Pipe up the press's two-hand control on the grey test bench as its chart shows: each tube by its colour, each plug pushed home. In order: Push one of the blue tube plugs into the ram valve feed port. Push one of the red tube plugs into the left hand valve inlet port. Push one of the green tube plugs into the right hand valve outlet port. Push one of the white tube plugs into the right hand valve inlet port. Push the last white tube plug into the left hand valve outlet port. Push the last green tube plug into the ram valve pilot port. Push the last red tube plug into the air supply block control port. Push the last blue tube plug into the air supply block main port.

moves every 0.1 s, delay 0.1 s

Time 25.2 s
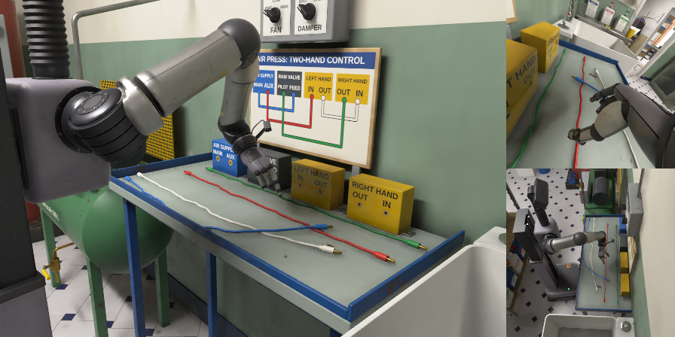C516 R516576489542590510528498404048t513499605i512582605m506537561r491533555e494490450

R530492449493500496500t499499500
R530499449493500496500
R530505449493500496500
R527511453494500496500
R524516458494500496500
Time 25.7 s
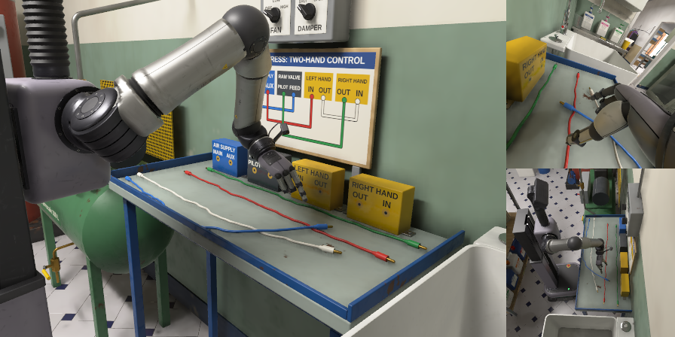C516 R529575469546589503528488405051t512496605i513583605m506536562r491533555e498488438

R519518466495500497500
R515517473496499497500
R510512482497499498500
hold
hold
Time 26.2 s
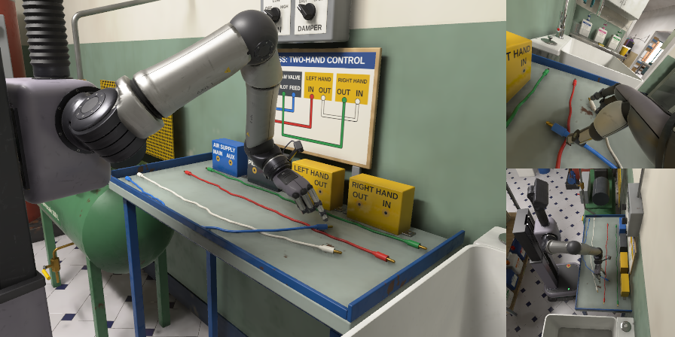C516 R536581457550587498528482406051t512496605i513583605m506536562r491533555e500490435

hold
R499500500
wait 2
R498502500500502500500
R497506500500503500500
R496511500500504500500
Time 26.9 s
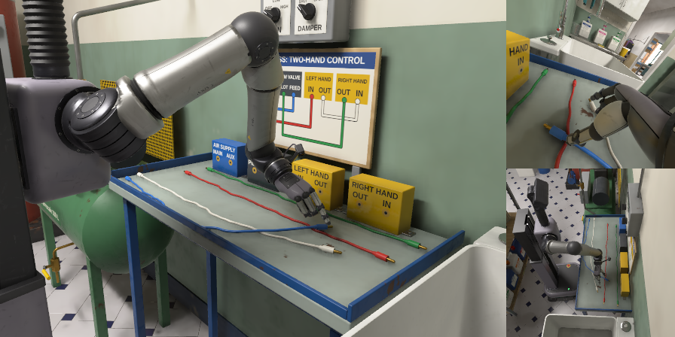C516 R536582456550587497527481406051t512496605i513583605m506536562r491533555e501491436

R497514500
R497515500
R498514500
R500510496
R502505489
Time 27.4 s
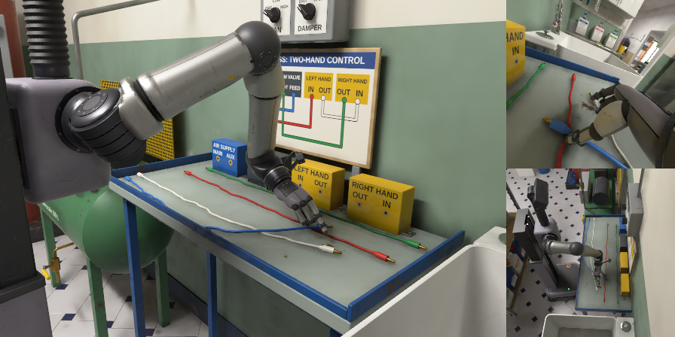C516 R536588456550587496525481405051t512496605i513583605m506536562r491533555e502495439

R503502483
R504500479
R505500477
R505500477
R505500478
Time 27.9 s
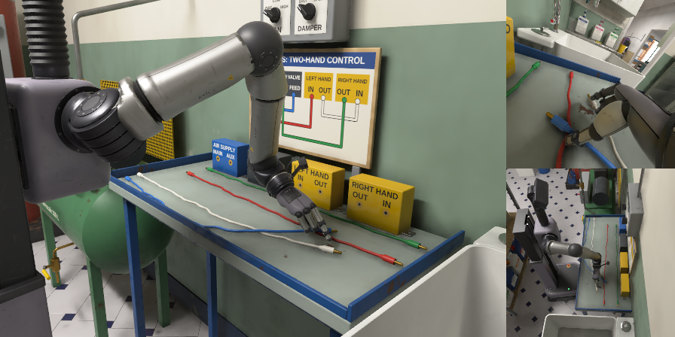C516 R538588449550587496525481405052t513495604i513583605m506536562r491533555e503494433

R505499478t499503500i500499500
R503495484500500500500t500506497i500493494
R502488491t500511492i500489488
R500486500503499501500t500513487i500490487
R499489508507497501500t500510489i501491491
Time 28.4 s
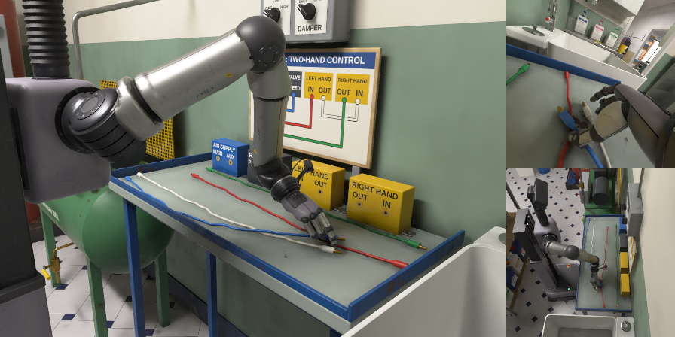C516 R539587443550587496525482405037t513504599i513572597m506536562r491533555e502491428

R499495513510496502500t500509494i501490497
R500502515512496502500t501510498i501490499
R500505515511496502500t501512499i501489500
R499506513510496502500i501495500
R499504509507497501500i500496500
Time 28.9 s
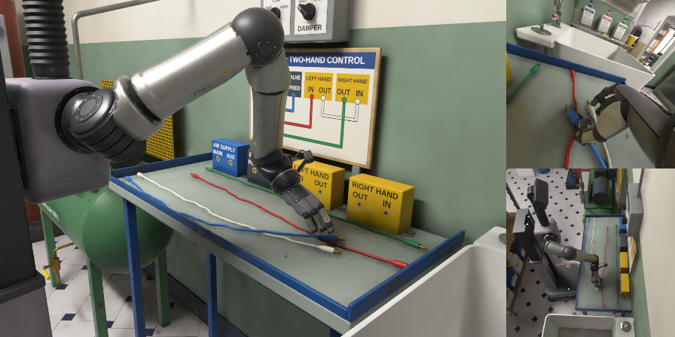C516 R539587448547588512530496405011t514522591i514556592m506536562r491533555e502491423

Rt499495500i500498499
Ri500499500
Rt500501500
Rt501503500
Rt501504500
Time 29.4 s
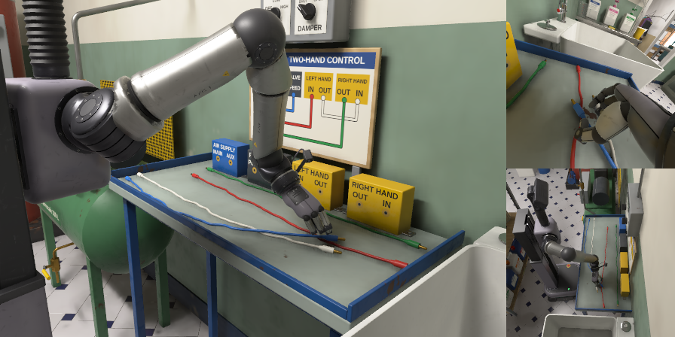C516 R539587450546587515532500405011t514521591i514555592m506536562r491533555e503491422

Rt500500499i500498500
R499500501500502500500t500499500i500499500
R500500501500505500500t500501499i500498499
R500501500500508500500t501506499i501495498m500500498r500501498
R500502500500510500500t500502500i500501500m499500500r500501500
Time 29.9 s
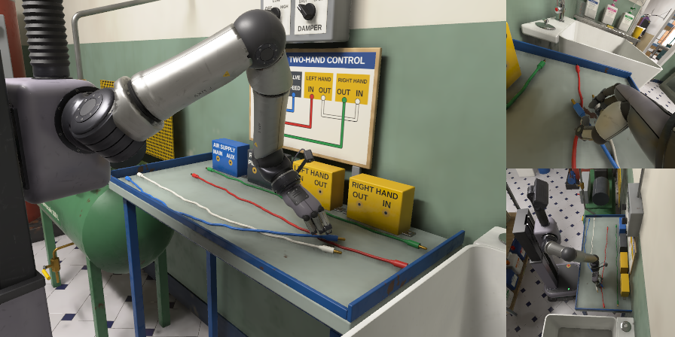C516 R539587450547587514528500404008t514524590i515552591m506536562r491534555e503491423

R500502500500512500500m500500501r500500501
R501502500500514500500t500499501
R501502500500515500500
R501502500500515500500
R501506500500514500500
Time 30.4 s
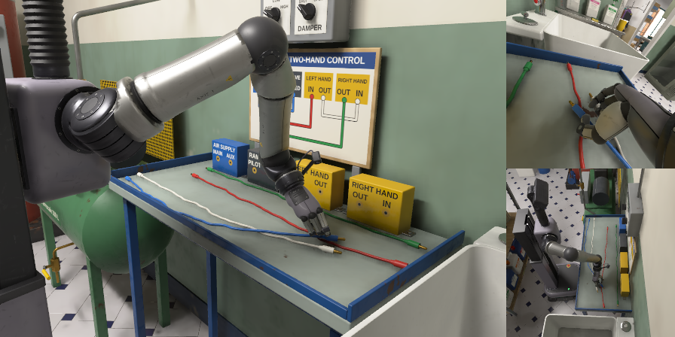C516 R540588449548587505510500400008t515525591i515554591m506536563r491534556e504494426

R500511500500512500500
R500515500
R499516500
R499512500
R499507500
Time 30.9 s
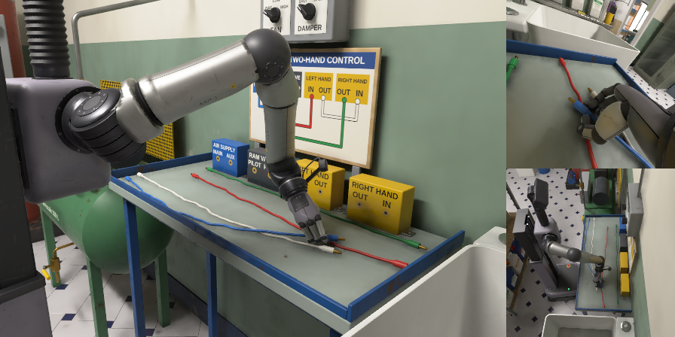C516 R540594449548587500499500400008t515525591i515554591m506536563r491534556e506498430

hold
Rt500502500i500499500
Rt500505500i500495500
hold
Ri501495500
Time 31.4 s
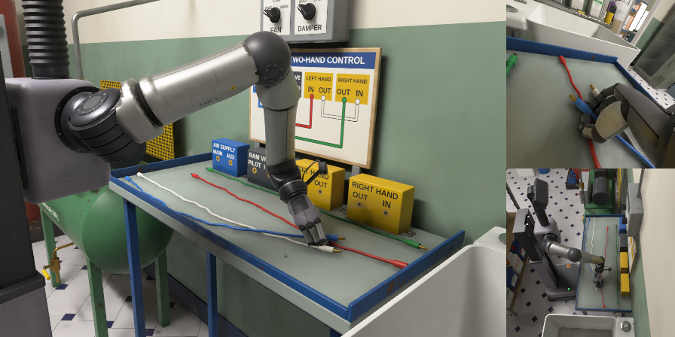C516 R540594449548588500499500400003t515528591i515551592m506536563r491534556e506499430

Ri501495500
Rt500497499i501495500
Rt500501499i500497499m500500499
Rt501507497i501494497m500500498r500500498
Rt501511495i502492494m500500497
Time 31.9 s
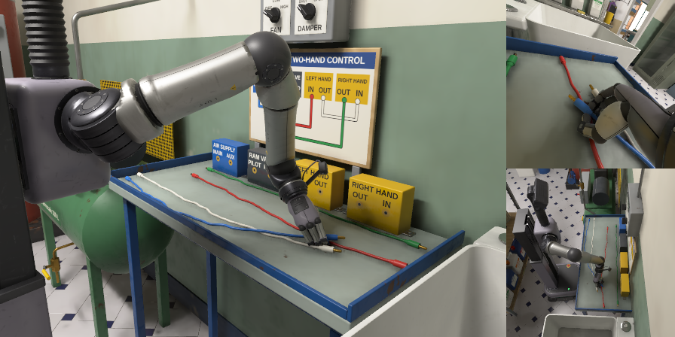C516 R540594449548588500499500400000t515528590i516546592m506536562r491534555e506499430

Rt501511495i502491494m500500497r501500497
Ri501492495m500500497
Ri499493496m500500497r500500498
Rr500500498
Ri502492495m500500497r500500498
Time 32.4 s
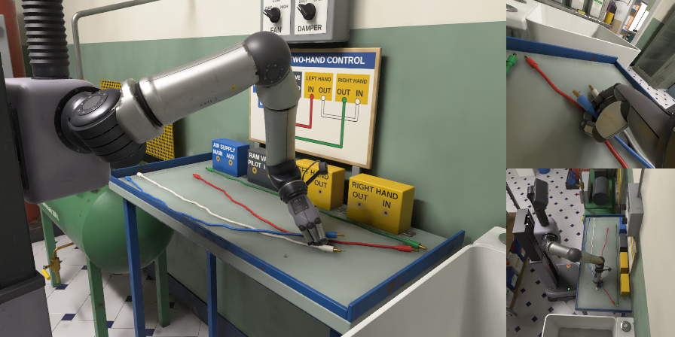C516 R540594449548588500499500400000t514531590i516545591m506537557r491534553e506499430

Rt502509496i502491495r500500498
Rm500500498r500500498
Rm500500498r500500498
Rr500500498
Rm500501498r500501498
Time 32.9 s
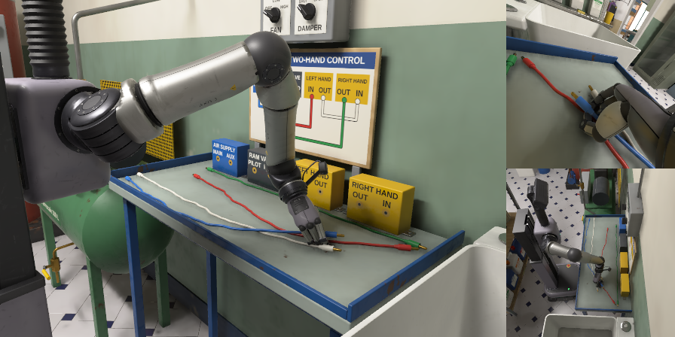C516 R540594449548588500499500400000t514531590i516545592m506537554r491534550e506499430

hold
Rt501507496i501494496m500500501r501500500
Rt501499499i500503499m500500505r501499503
Rt500492500i499511500m500498507r500499505
Rt500490501i499512500m500500505r500500505
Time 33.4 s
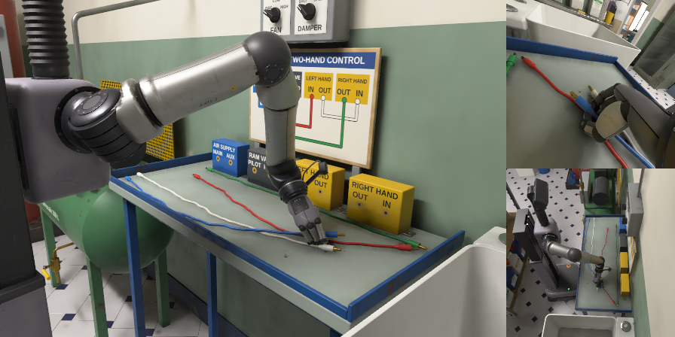C516 R540594449548588500499500400001t515529589i515549591m506537557r492534552e506499430

Ri499509501m499500505r500500505
Ri499505500
Rt500499500i499503500r500500503
Ri499501500m500500501
R499495499
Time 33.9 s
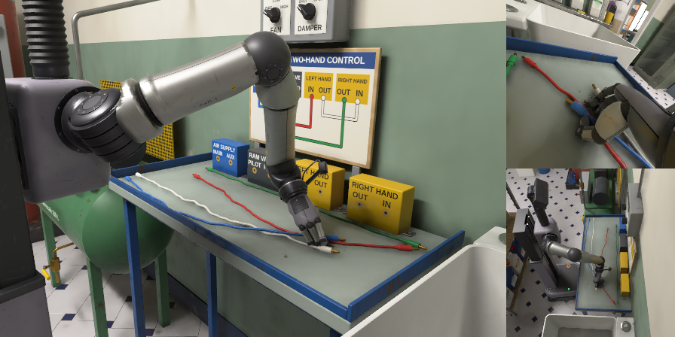C516 R540594449548588500499500400013t514522591i514558591m505536562r492533557e506499430

R498488498
R497481498i500499500r500501500
R497476498r500500499
R497480499i500499500r500500498
R498487499
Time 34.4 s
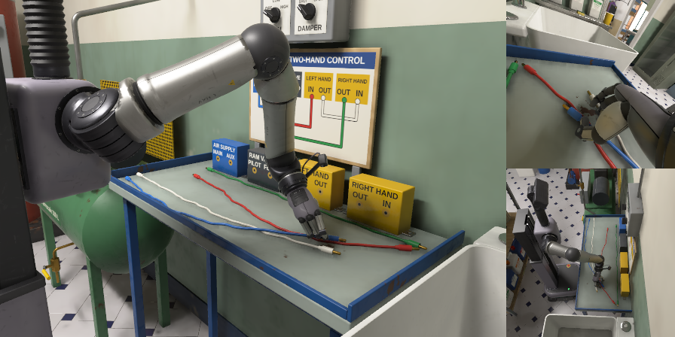C516 R540587449548587500499500400013t514521590i514557592m505536562r492534556e504495427

hold
hold
hold
R499499501500501502500t500502500i500498500
R500500503500500505500i500498499
R501500504500500507500t500505498i501495498m500500498r500500498
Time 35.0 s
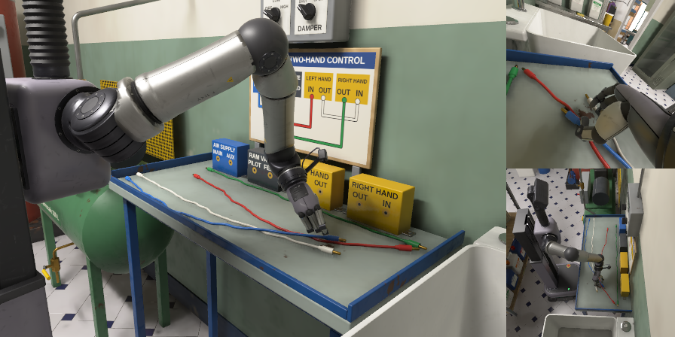C516 R540587449547588500499500400012t514522590i514556592m505536562r492534556e504494426

R501501505500500509500t500500499i500499500m501500500r500499500
R501501505500500510500t500503499i500496499m500500499r500500499
R501503506501500511500t500499501i500500501m500500501r500500501
R501508504500500509500t501503500i501496499m500500499r500501499
R501513503500500507500t500499501i500501501m500500501r500500501
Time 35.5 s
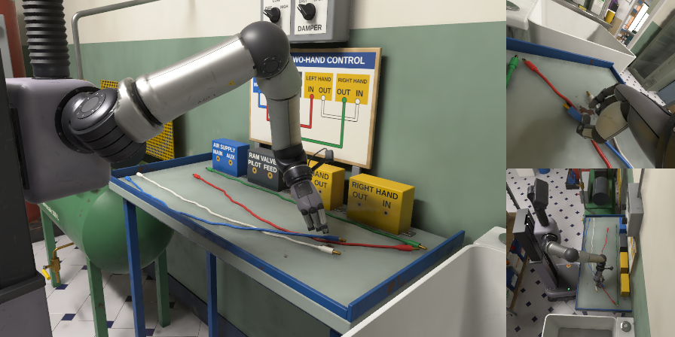C516 R540588451536593500499500400007t514525590i515553591m505536562r492534555e505496426

R500515502
R499514502
R499509501
hold
hold
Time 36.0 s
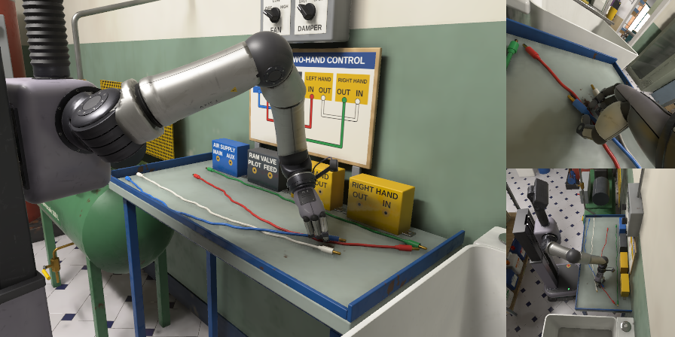C516 R540593451531595500499500400008t514524590i515554592m505536562r492534556e506499428

R499500500t500504500i500496500
Rt500505500i500495500
Ri500495500
Ri501495500
Ri501495500
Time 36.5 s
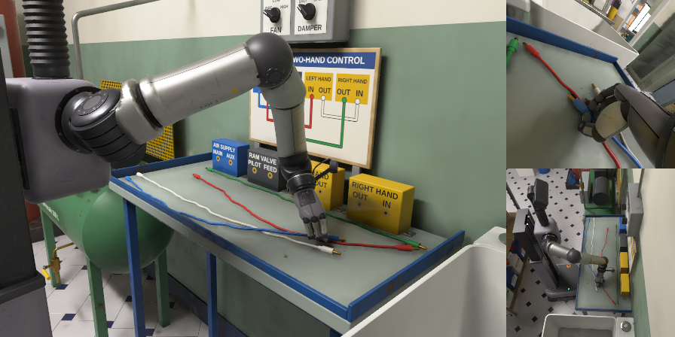C516 R540593451531595500499500400001t514529591i515549592m505536562r492534556e506499428

Rt500496500i501495500
Ri500494499
Ri500494499
Ri501495498
Rt500501500i500499499
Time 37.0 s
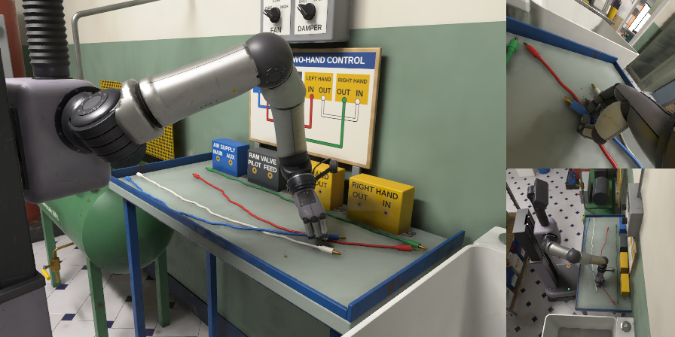C516 R540593451531595500499500400002t515525591i516542592m505536562r492534556e506499428

Rt501506498i501496497m500500499r500500499
Rt501507498i501495497m500500498r500500498
Rt500507497m500500497r500500497
Rt500508497i501493496m500500497
Rt501509496m500500497r500500498
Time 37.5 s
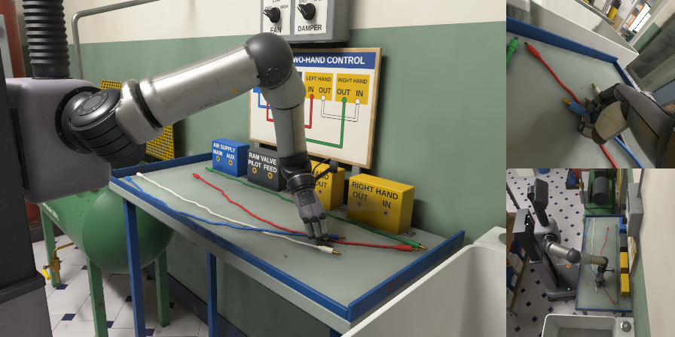C516 R540593451531595500499500400001t515526591i517542592m505536559r492534553e506499428

Rt501510496i501491494m500500497r500500498
Rr500500498
Rt500507497i500493496m500500497r500500498
Ri500494496r500500498
R499498500r500501498
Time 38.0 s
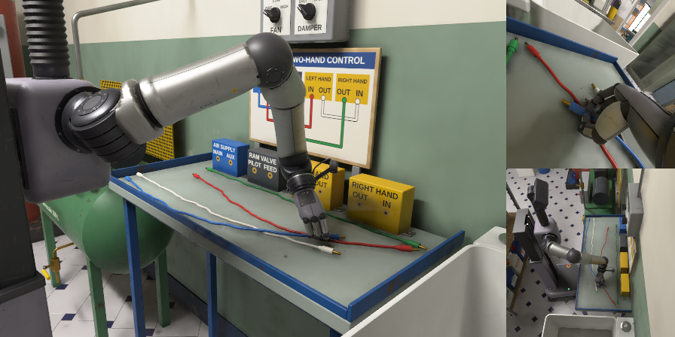C516 R540593451531595500499500400001t514526591i518542592m505536555r492534550e506499428

R499492501500499499500m500501499
R499485502500498497500t502507497m500501499r500501499
R498481504500496495500
R498481506500495494500
R498487505500496495500
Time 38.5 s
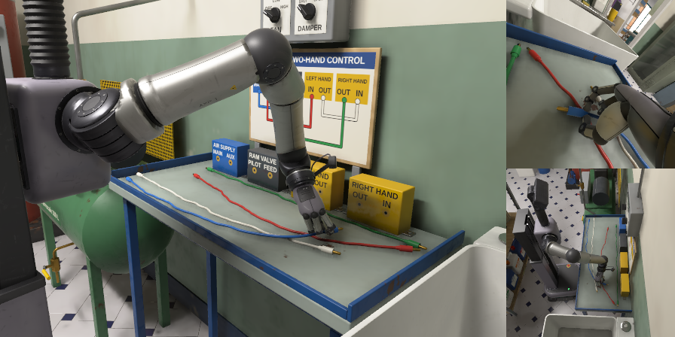C516 R540589452534594501502500400001t512526591i520541592m505537554r492535548e505496427

hold
hold
R499498501
hold
hold
hold
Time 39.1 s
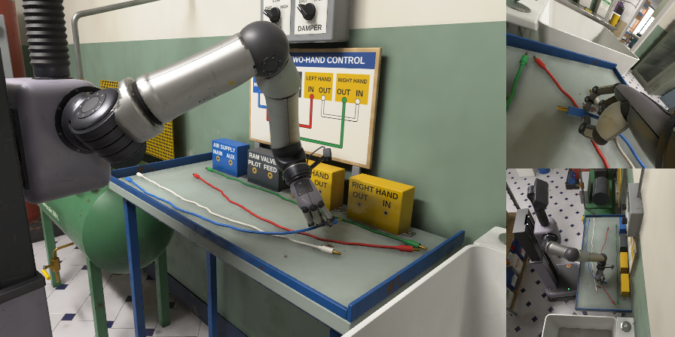C516 R540587453538593502504500400001t512526591i520541592m505537554r492535548e504495427

hold
R499499501
R499500507500501500500
R499501515
R498503524500503501500
R498504530500503501500
R497508532500504501500
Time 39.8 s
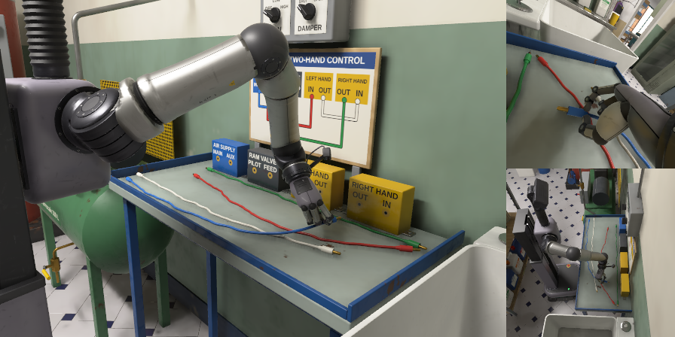C516 R540587458537593501502500400001t512526591i520541592m505537554r492535548e504497433

R497511530500503501500
R498514523500503501500i497496497r500501499
R498515516t502505498i497497498
R498511509t501502499i499498499r500500501
R498506504501501500500t500499500i502500500r500499501
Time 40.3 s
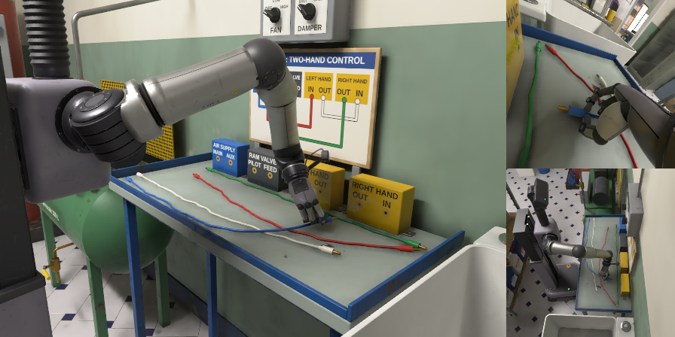C516 R539593467536593499498499400000t512527591i518542592m505537554r492536547e504502442

Rt500497500i503501500
Rt500496500i503503500
Rt500495500i503504500
Rt500495500i500512501m500499504r500499503
Rt501500499i496511500m500500505r500499505
